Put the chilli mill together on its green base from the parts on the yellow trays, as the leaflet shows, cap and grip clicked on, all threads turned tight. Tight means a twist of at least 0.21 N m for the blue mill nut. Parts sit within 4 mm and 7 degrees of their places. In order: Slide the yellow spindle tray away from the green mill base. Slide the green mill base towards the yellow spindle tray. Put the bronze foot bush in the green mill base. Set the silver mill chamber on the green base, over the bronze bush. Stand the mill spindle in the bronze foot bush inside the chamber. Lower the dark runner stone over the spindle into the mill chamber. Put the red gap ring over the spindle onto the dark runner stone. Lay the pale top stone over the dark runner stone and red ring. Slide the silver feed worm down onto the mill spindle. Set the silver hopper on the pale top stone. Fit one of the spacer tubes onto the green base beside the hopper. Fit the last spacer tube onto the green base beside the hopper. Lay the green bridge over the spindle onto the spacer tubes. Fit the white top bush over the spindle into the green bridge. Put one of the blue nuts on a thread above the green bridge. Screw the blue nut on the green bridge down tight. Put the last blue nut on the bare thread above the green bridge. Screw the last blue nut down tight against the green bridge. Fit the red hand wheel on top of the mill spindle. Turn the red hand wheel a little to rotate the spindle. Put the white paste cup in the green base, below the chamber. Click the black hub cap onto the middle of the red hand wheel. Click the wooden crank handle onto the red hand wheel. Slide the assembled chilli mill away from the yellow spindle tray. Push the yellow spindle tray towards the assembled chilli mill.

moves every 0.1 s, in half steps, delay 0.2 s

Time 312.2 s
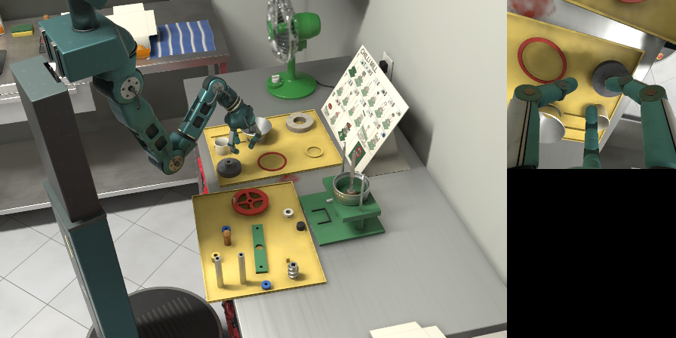C540 R472817647500600500400500500044t500470652i526515653m474515653e416797605

R483524501
R496510501
hold
hold
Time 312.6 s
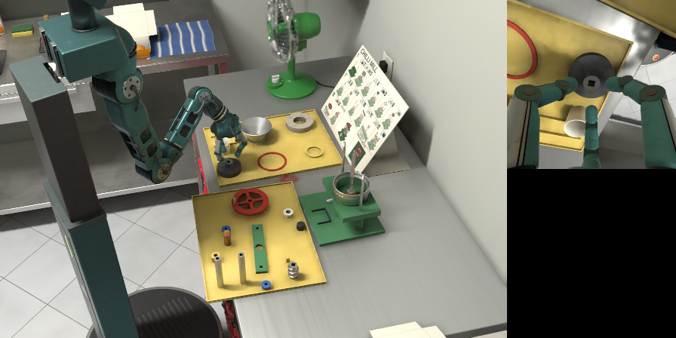C540 R464824647500600500400500498044t500470652i526515653m474515653e411798601

R501508498500488500500
R501516498500478500500
R501522498500476500500
R501524498502480501500
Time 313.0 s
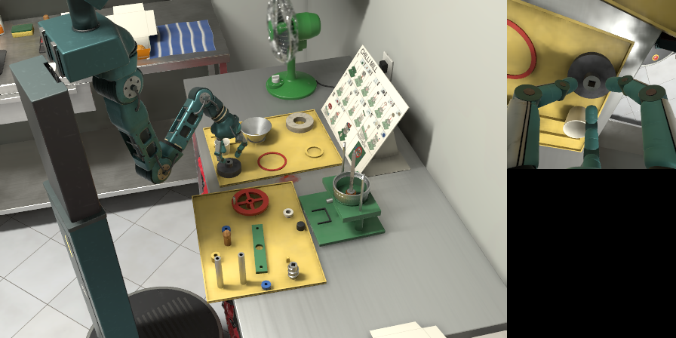C540 R464825647500600500400500493044t500470652i526515653m474515653e411798600

R501526498502488501500
R500526500
R500518500
hold
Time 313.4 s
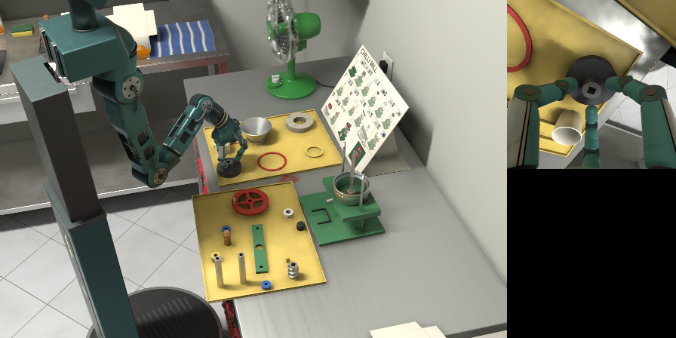C540 R465830647499600500402499481044t500470652i526515653m474515653e409799597

hold
R500500500t500503500i497499500m503498500
Rt500505500i496497500m505497500
Rt500505500m505497500
Rt500505500i496497500m505497500
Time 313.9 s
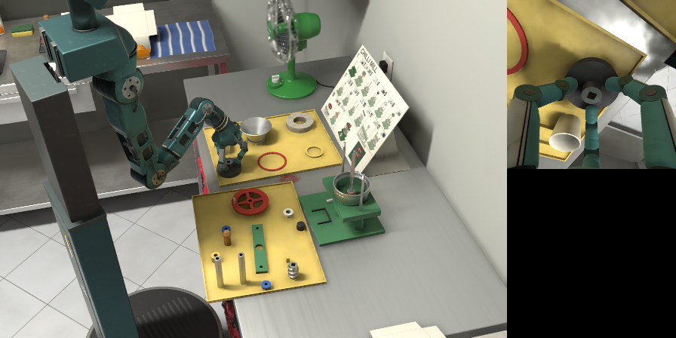C540 R465832647499600500402500481041t500471652i525515653m475514653e408799597

Rt500505500i496497500m505497500
Rt500505500i496497500m505497500
Rt500505500i495497500m506497499
Rt500501500i495497500m501499499
